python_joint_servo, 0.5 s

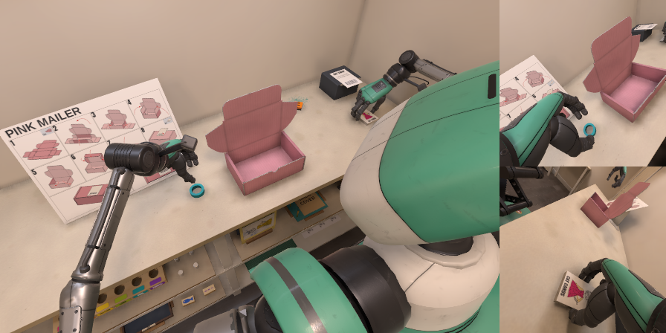R joints 97 62 -91 51 132 -81 -105, 578 -447 15, 13 1 -99, 9 100 3, 58, tips 15 8 124, 24 81 125, 6 80 125, -10 40 66, -21 39 59. L joints 76 80 -47 117 94 -65 21, 506 247 165, -7 -25 -97, -94 34 -1, 39, tips 15 -20 124, 24 -74 125, 6 -74 125, -10 -40 66, -21 -39 60. Torso joints 149. Base. Camera 61 274 678, 58 -25 -77, -45 -89 -5
right.servo_j([1.695, 1.076, -1.592, 0.886, 2.300, -1.420, -1.825])
right.gripper.move(0.058)
right.move_thumb(0.015, 0.008, 0.124)
right.move_index(0.024, 0.081, 0.125)
right.move_middle(0.006, 0.080, 0.125)
right.move_ring(-0.010, 0.040, 0.066)
right.move_little(-0.021, 0.039, 0.059)
left.servo_j([1.330, 1.396, -0.818, 2.049, 1.647, -1.142, 0.367])
left.gripper.move(0.039)
left.move_thumb(0.015, -0.020, 0.124)
left.move_index(0.024, -0.074, 0.125)
left.move_middle(0.006, -0.074, 0.125)
left.move_ring(-0.010, -0.040, 0.066)
left.move_little(-0.021, -0.039, 0.060)
torso.move(0.149)
base.move(0.000, 0.000, 0.000)

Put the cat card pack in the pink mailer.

right.servo_j([1.748, 1.095, -1.566, 0.915, 2.269, -1.468, -1.771])
right.gripper.move(0.040)
right.move_thumb(0.016, 0.023, 0.124)
right.move_index(0.023, 0.072, 0.125)
right.move_middle(0.006, 0.075, 0.124)
right.move_ring(-0.010, 0.040, 0.063)
right.move_little(-0.020, 0.040, 0.057)
left.move_thumb(0.015, -0.019, 0.124)
left.move_ring(-0.010, -0.041, 0.066)
